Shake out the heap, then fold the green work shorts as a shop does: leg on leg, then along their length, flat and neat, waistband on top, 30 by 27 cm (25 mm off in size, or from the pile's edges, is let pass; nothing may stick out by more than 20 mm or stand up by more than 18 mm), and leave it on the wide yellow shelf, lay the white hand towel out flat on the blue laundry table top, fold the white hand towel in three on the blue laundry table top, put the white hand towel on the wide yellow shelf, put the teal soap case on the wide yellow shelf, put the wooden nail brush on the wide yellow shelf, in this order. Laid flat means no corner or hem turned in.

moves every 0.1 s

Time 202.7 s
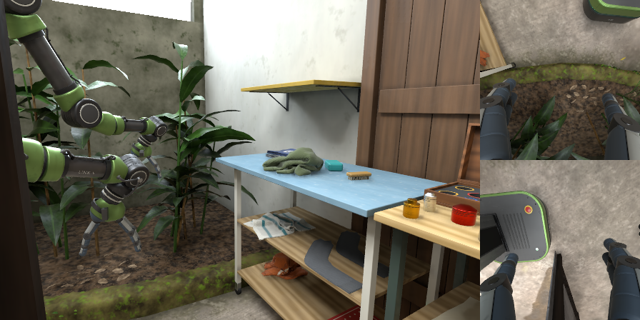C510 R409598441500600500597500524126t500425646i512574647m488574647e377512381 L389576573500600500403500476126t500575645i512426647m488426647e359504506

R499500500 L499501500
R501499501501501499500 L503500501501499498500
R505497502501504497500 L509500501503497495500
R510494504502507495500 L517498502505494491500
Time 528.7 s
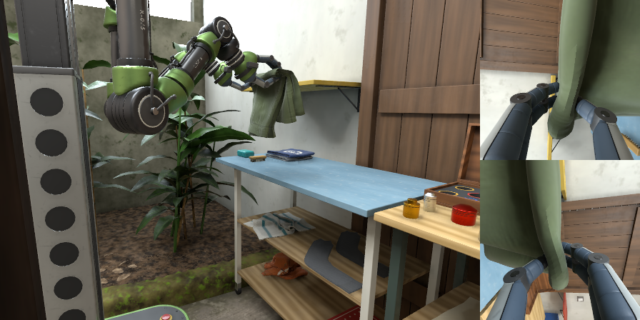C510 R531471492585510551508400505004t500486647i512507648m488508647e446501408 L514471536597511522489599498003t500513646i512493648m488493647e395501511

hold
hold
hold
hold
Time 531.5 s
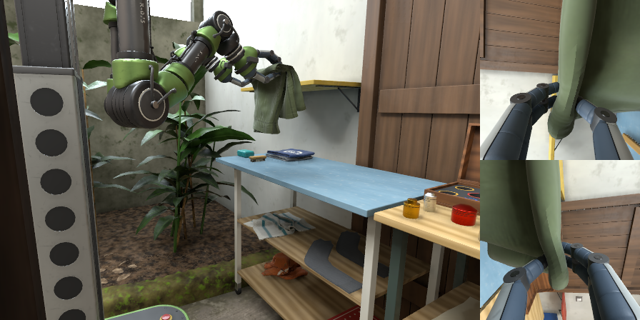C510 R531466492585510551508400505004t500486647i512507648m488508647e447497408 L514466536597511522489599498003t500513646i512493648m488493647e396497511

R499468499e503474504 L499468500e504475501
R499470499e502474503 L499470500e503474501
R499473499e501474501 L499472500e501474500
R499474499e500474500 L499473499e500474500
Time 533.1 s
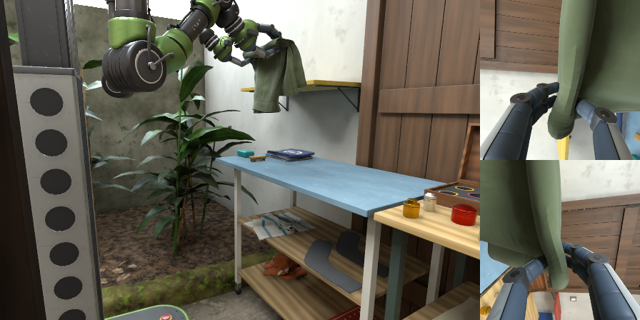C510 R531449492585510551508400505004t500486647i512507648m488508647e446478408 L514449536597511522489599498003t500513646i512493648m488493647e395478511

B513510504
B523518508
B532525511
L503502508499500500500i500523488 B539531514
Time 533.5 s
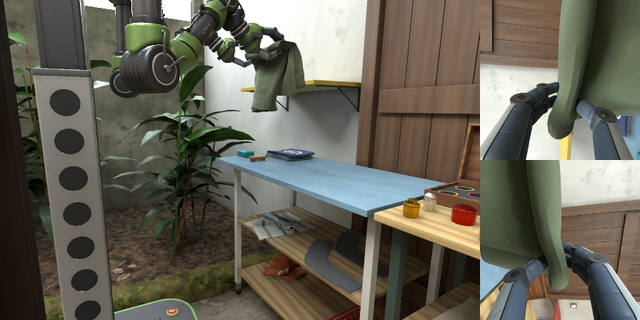C510 R536448506584510554508400505004t500486647i512507648m488508647e452478418 L518448549596511525490599498003t500513646i512492648m488493647e399478520

B545535515
B549539517
B551540518
B550540518
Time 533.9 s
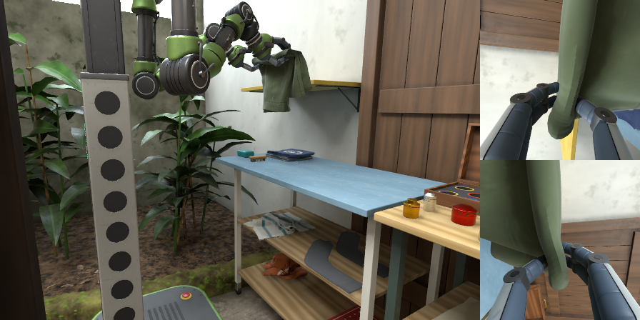C510 R546449538581510558508401506004t500486647i512507648m488508647e466478444 L526449580595511530490599496003t500513646i512492648m488493647e408478543

B548539517
B545536516
B540531514
B533526512
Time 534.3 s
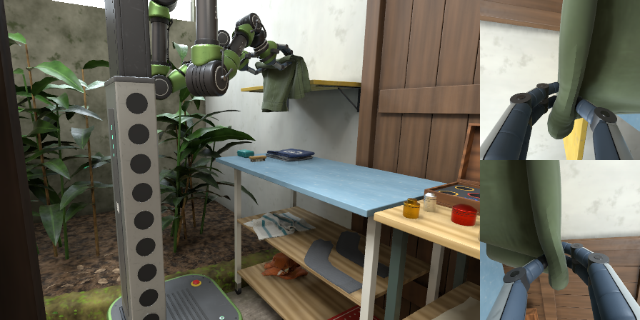C510 R553449566578510561508401507004t500486647i512507648m488508647e478478469 L531449607593511534490599496003t500513646i512492648m488493647e415478565

B525519509
B515512505
hold
hold
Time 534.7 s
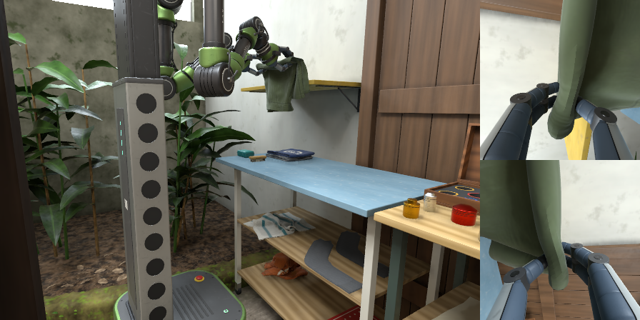C510 R554449574577510562508401506004t500486647i512507648m488508647e481478478 L532449615593511535490599496003t500513646i512492648m488493647e417478573

hold
hold
hold
hold
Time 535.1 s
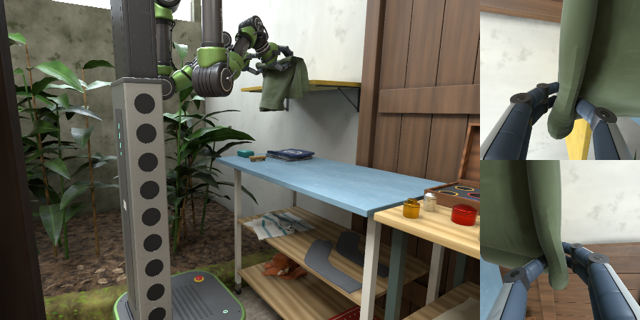C510 R554449572577510562508400506004t500486647i512507648m488508647e481478478 L531448613593511535490599496003t500513646i512492648m488493647e417478573

hold
hold
hold
hold
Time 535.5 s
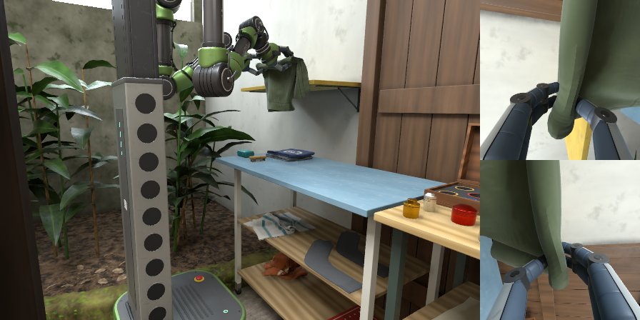C510 R554449573577510562508400506004t500486647i512507648m488508647e481478478 L532449614593511535490599496003t500513646i512492648m488493647e417478573

hold
hold
hold
hold
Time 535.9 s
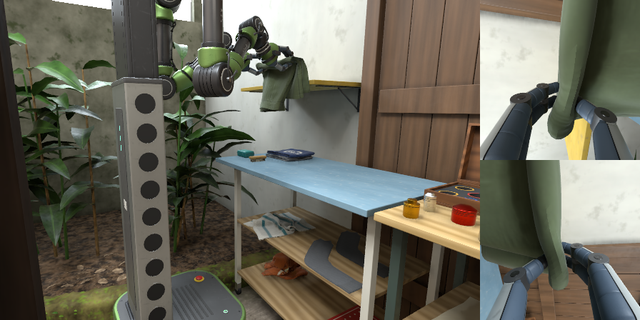C510 R554449573577510562508400506004t500486647i512507648m488508647e481478478 L532449614593511535490599496003t500513646i512492648m488493647e417478573

hold
hold
hold
hold
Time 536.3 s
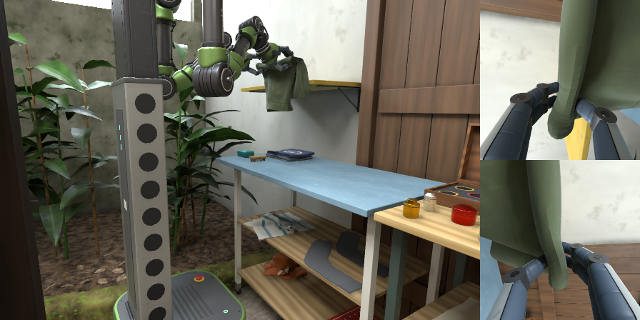C510 R554449573577510562508400506004t500486647i512507648m488508647e481478478 L531449614593511535490599496003t500513646i512492648m488493647e417478573

hold
hold
hold
hold
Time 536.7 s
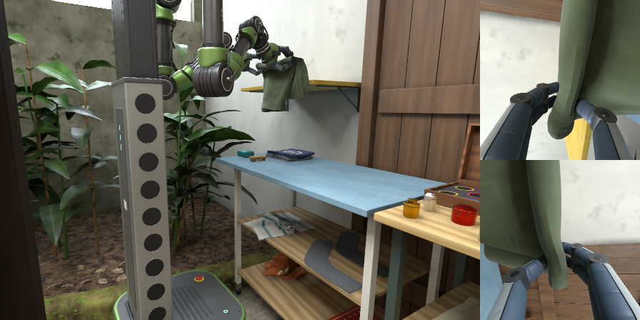C510 R554449573577510562508400506004t500486647i512507648m488508647e481478478 L532449614593511535490599496003t500513646i512492648m488493647e417478573

hold
hold
hold
hold
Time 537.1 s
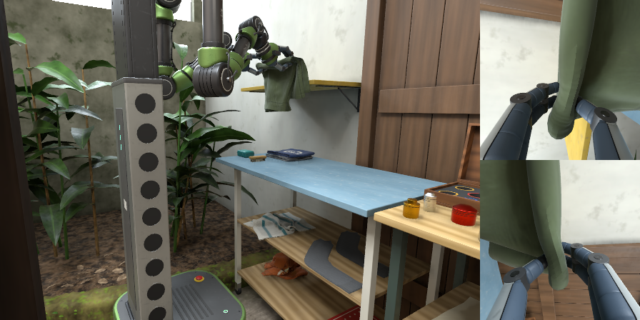C510 R554449573577510562508400506004t500486647i512507648m488508647e481478478 L532449614593511535490599496003t500513646i512492648m488493647e417478573

hold
hold
hold
hold
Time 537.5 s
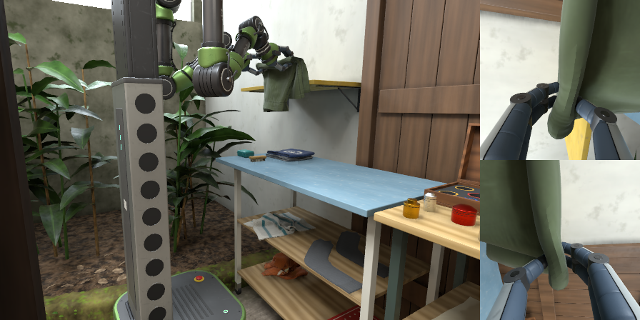C510 R554449573577510562508400506004t500486647i512507648m488508647e481478478 L532449614593511535490599496003t500513646i512492648m488493647e417478573

hold
hold
hold
hold
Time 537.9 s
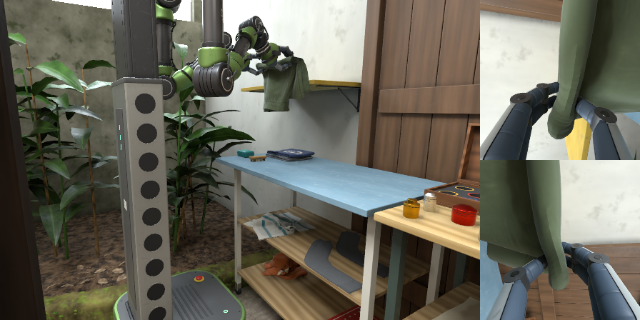C510 R554449573577510562508400506004t500486647i512507648m488508647e481478478 L532449614593511535490599496003t500513646i512492648m488493647e417478573

hold
hold
hold
hold
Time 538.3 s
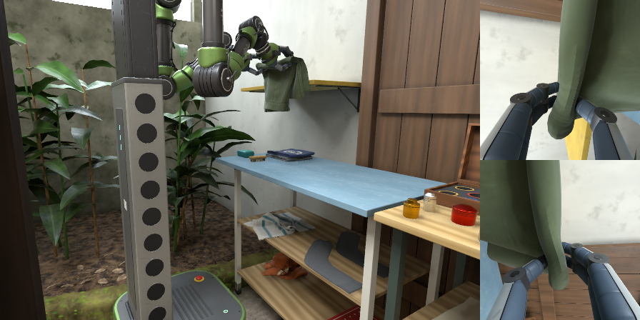C510 R554449573577510562508400506004t500486647i512507648m488508647e481478478 L532449614593511535490599496003t500513646i512492648m488493647e417478573

hold
hold
hold
hold
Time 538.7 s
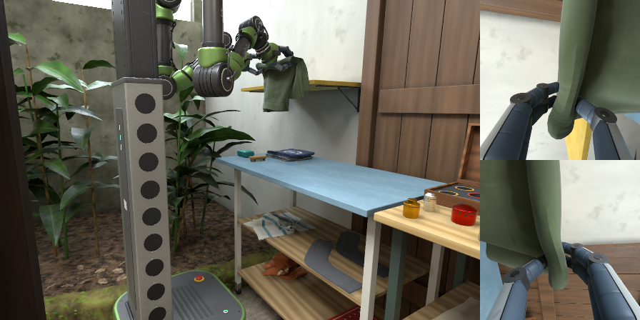C510 R554449573577510562508400506004t500486647i512507648m488508647e481478478 L532449614593511535490599496003t500513646i512492648m488493647e417478573

hold
hold
hold
hold
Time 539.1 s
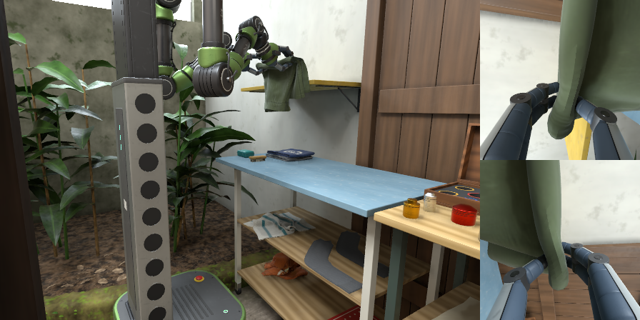C510 R554449573577510562508400506004t500486647i512507648m488508647e481478478 L532449614593511535490599496003t500513646i512492648m488493647e417478573

hold
hold
hold
hold
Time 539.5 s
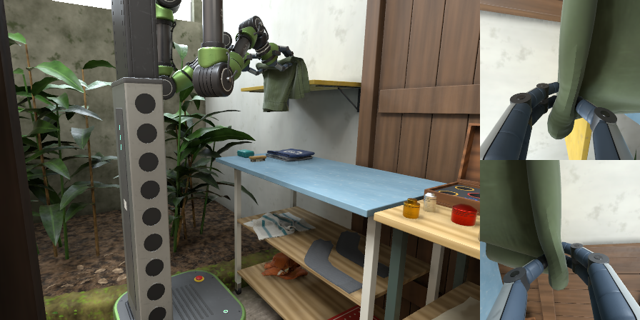C510 R554449573577510562508400506004t500486647i512507648m488508647e481478478 L532449614593511535490599496003t500513646i512492648m488493647e417478573

hold
hold
hold
hold
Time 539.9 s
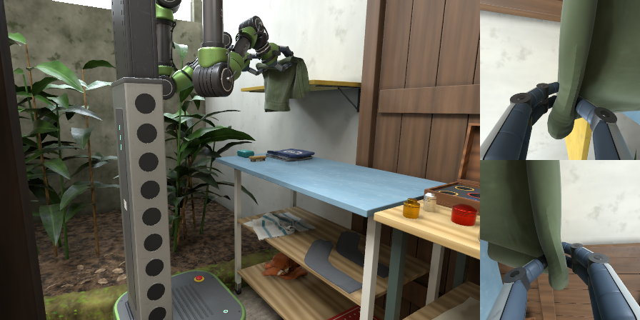C510 R554449573577510562508400506004t500486647i512507648m488508647e481478478 L532449614593511535490599496003t500513646i512492648m488493647e417478573

hold
R503499502499500501500 L503500501500500501500
R508500505498500502500 L507500504499500502500
R515501509497500503500 L514501508499500504500
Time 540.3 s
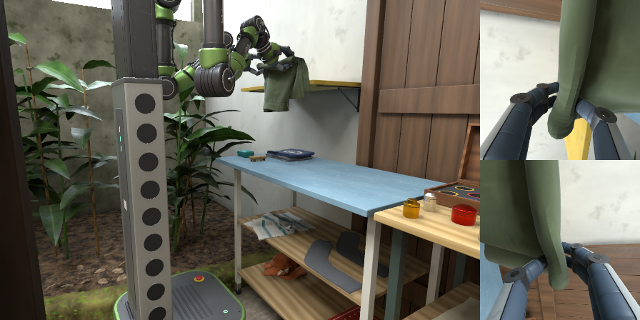C510 R556449574577512562509401508004t500486647i512507648m488508647e482478480 L533449615593513535488599495003t500513646i512492648m488493647e419478574

R520502512496500505500 L519501512498500505500
R523501514496500505500 L522501514498500506500
R524501514496500506500 L523501514498500506500
R523501514496500505500 L523501513498500506500
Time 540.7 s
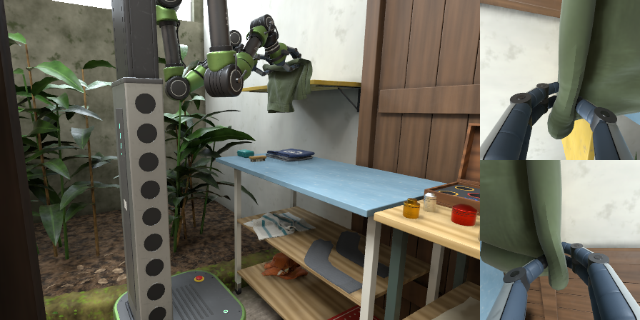C510 R564450579576520561515402512004t500486647i512507648m488508647e488478490 L541450620592520535481598493003t500513646i512492648m488493647e431478578

R523501514496500505500 L522501512498500506500
R523501513496500505500 L522501513498499506500
R524501513496500505500 L523501513498499506500
R524501513496500505500 L524502514498500506500
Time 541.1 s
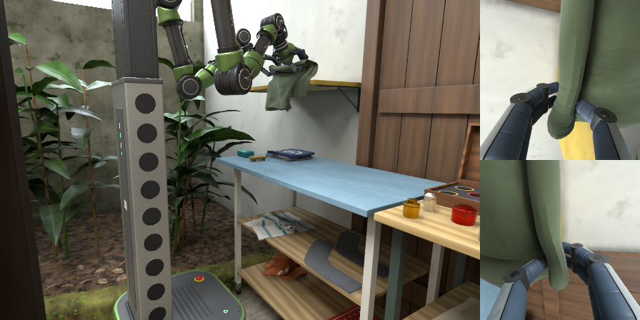C510 R572451584575526561521404517004t500486647i512507648m488508647e496476500 L548451624590527535475596490003t500513646i512492648m488493647e443476583

R524502514496500505500 L524502514498500505500
R524502514497500504500 L524502514498500505500
R524502514497500504500 L524501513498500505500
R524501513497500504500 L524501513499500505500
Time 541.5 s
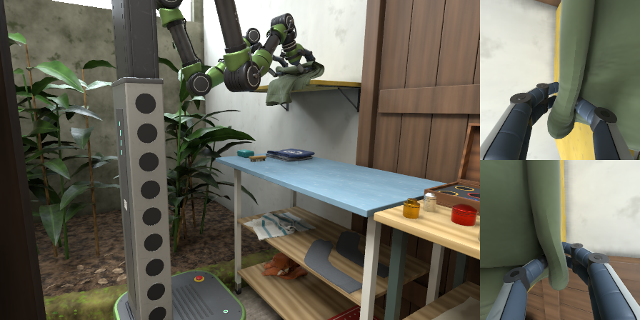C510 R582452590573534559526406521004t500486647i512507648m488508647e503473508 L558452630588534534468594487003t500513646i512493648m488493647e453473587

R524501513497500504500 L524501514499500505500
R524501513496500504500 L524501514498500505500
R525501514496500504500 L524501514498500505500
R524501514496500504500 L524502514498500505500
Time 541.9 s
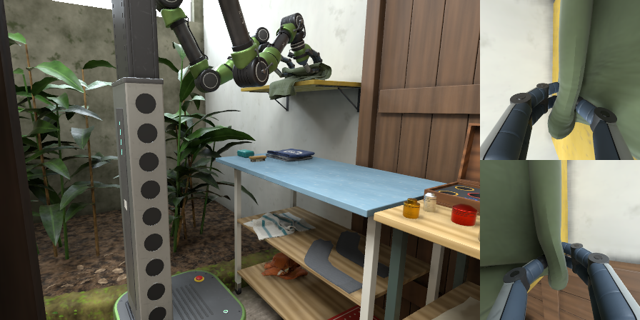C510 R591453595571540557531408526004t500486647i512507648m488507647e511468515 L567453635585540533463592485003t500513646i512493648m488493647e463469592

R524502514497500505500 L524502514498500505500
R523502513497500505500 L524501513498500506500
R524502513496500505500 L523501513498500506500
R524502513496500505500 L524502513498500506500
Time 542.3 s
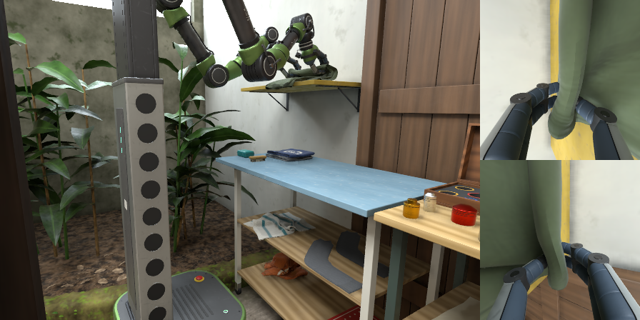C510 R598454599569546556536411529004t500486647i512507648m488507647e518463521 L575454639583546532457589483003t500513647i512493647m488493647e472463596

R524502513495500505500 L524502514498500506500
R524502513495499506500 L524502514497500507500
R524502513494499507500 L524501514497500509500
R524501514494499508500 L524501514496501510500
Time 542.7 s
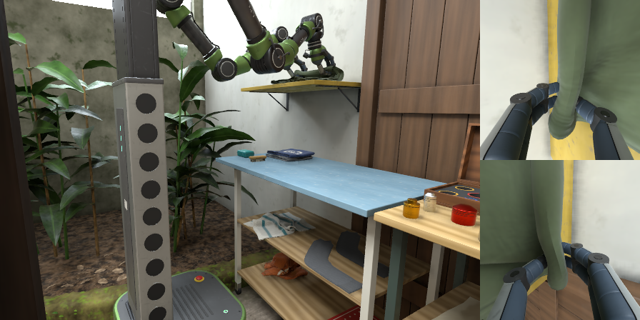C510 R608456605564556553543417535004t500486647i512507648m488507647e527455527 L585456645578556530448583480003t500513647i512493647m488493647e481455601

R523501514493499509500 L523501514496501510500
R520500511494499508500 L519501511497501509500
R515500508495499506500 L514500508498501507500
L507499504499501505500
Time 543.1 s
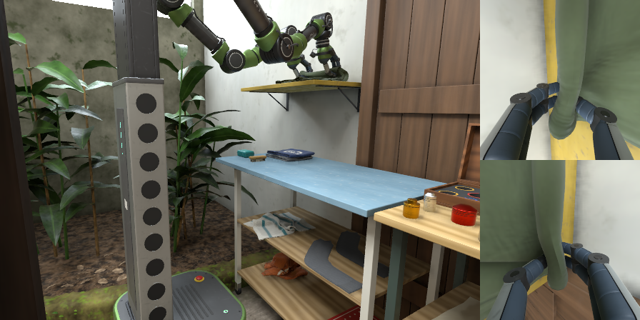C510 R616457609558565549550424542004t500486647i512507647m488507647e535444533 L592457649572565527439576478003t500513647i512493647m488493647e490445605

hold
R499499498499500501500
hold
R499499499
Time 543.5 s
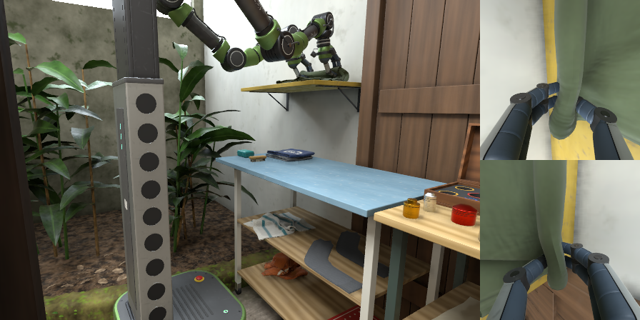C510 R616457609558566548550425542004t500486647i512507647m488507647e536443534 L592456649571566526438576478003t500513647i512493647m488494647e492443606

hold
hold
hold
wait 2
R499498499t500526486i500483491m500483492 L499498499t500475487i500518491m500517492
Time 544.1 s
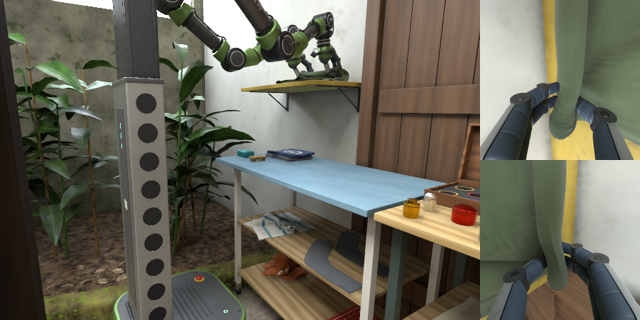C510 R616457609558566548551425542004t500486647i512507647m488507647e536443534 L592456650571566526438576478003t500513647i512493647m488494647e492443606

R500497499501500499500t500506495i500502497m500502498 L500497499500500499500t500495495i500499497m500498498
R500496499t500483498i500519499m500523500 Lt500517499i500477500m500476501
R500496499t500476499i500524500m500530500 L500496500t500524499i500470499m500469500
R499496500501500499500t500471500i500527500m500531500 L499496500500500499500t500529500i500469500m500470500
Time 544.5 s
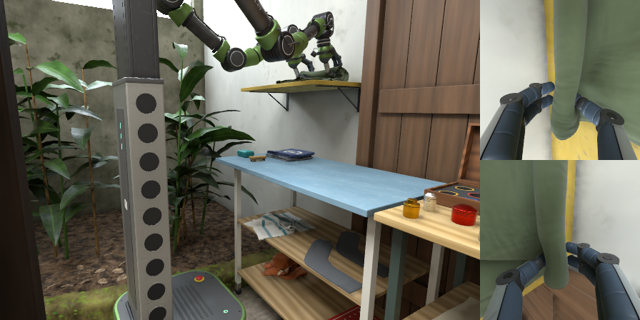C510 R616456609558565549550424542029t500475645i512520646m488522647e536443534 L593456650571565526439576478030t500525645i512478647m488478647e492443606

R499496500t500484500i500520500m500517500 L499496499t500516500i500483499m500483499
R499496500t500494500i500511500m500506500 L499496499t500506500i500494500m500494500
R499496499i500504500 L499496499500500499500m500499500
R500496499501500499500t500501500m500499500 L500496499t500499500
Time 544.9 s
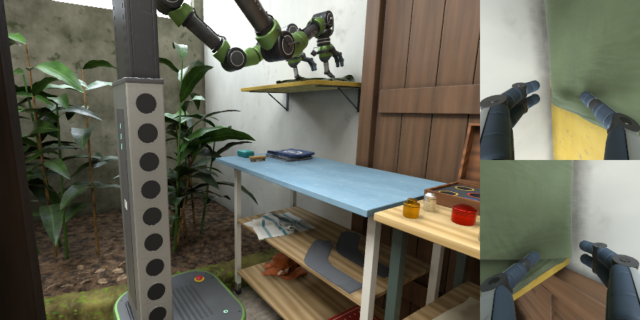C510 R616455609559564549549423541061t500460645i512538647m488539647e536442534 L593455650572564526440577478062t500540645i512461647m488461647e492443606

R500496499 L500497500
L500496500501500499500
R499496499500500499500
R499496499 L499496499
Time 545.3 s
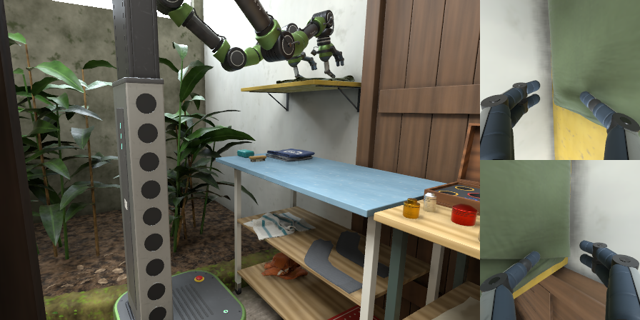C510 R616454609559563550549423541061t500460645i512538647m488538647e536443534 L593454650573563526440577478061t500540645i512462647m488462647e492443606

R499496500501500499500 L499496499500500499500
R500496500 L499496499
R500496500501500499500 L500496499500500499500
R500496499 L500496499
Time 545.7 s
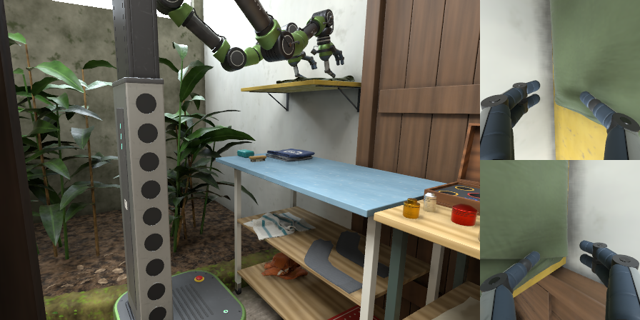C510 R617453610560563550548422540061t500460645i512538647m488538647e536442534 L593453650573563526441578478061t500540645i512462647m488462647e492443606

R499496499 L500496499501500499500
R499496499501500499500 L499496500
R499496499 L499496500500500499500
L499497500500500499500
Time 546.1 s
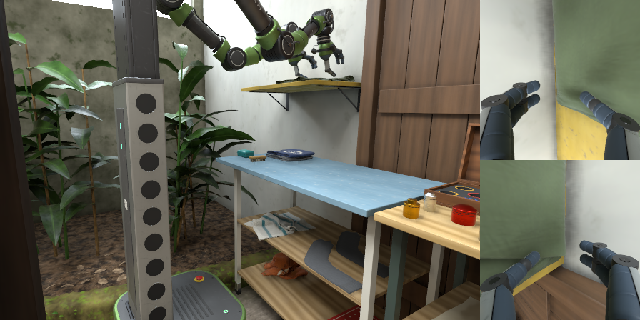C510 R617452610560562551547421539061t500460645i512538647m488538647e536443534 L594452650574562527442578478061t500540645i512462647m488462647e492442607

L499498499
hold
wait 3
L499499498
hold
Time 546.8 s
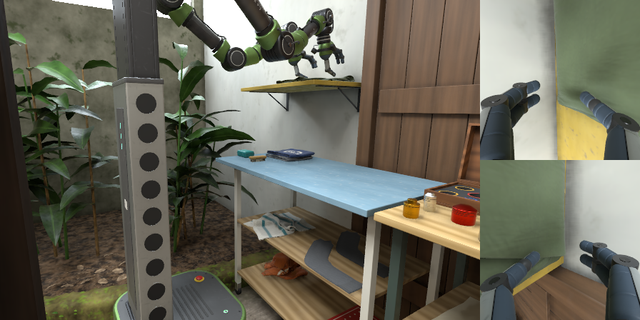C510 R617451610561561551547421539061t500460645i512538647m488538647e536443534 L594452650574562527442579478061t500540645i512462647m488462647e492443606

hold
hold
R495492496502500497500t500496500i500504500m500504500 L494492497501499496500t500504500i500496500m500496500
R488485492505501494500t500488500i500513500m500513500 L487484493503498493500t500513500i500487500m500487500
R476476484508502490500t500481500i500520500m500520500 L473476487505497488500t500519500i500481500m500481500
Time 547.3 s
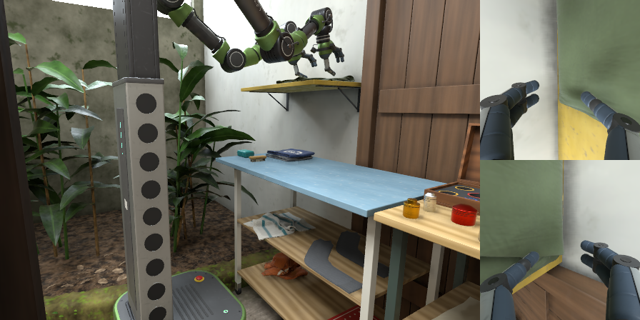C510 R616449609562559552545419537068t500457645i512542647m488542647e535445533 L592449649576559528445581479068t500543646i512458647m488458647e491445606

R464471476510503487500 L461470482507497485500
R456471469511504486500 L451471478507496484500
R453474466510505487500 L447474477507496485500
R452479465509505488500 L446479477506496487500
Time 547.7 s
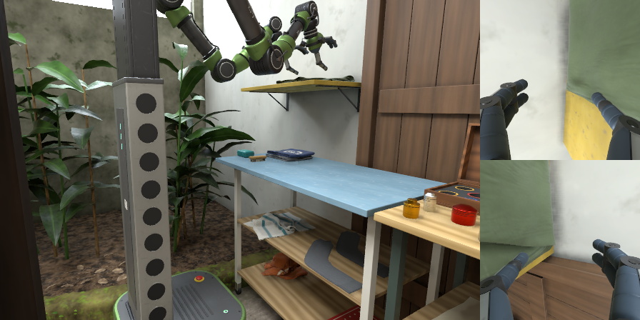C510 R602439600573541555533409525099t500442645i512558647m488558647e524457526 L577439643584542536462591484098t500558645i512443647m488443647e479458599

R454483465507504490500 L447482478505496488500
R461487470506503492500 L455487481504496491500
R470491477504503494500 L465490485503497493500
R482495486 L479494491
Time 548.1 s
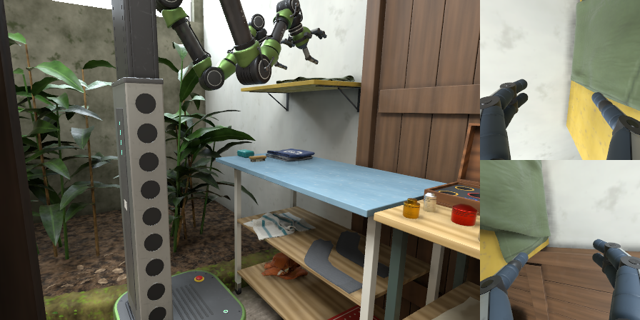C510 R588434589579529555524404517100t500441645i512558647m488558647e513466518 L561434636586529542474596487099t500559645i512443647m488443647e467467593

hold
hold
R500499500
L500500499
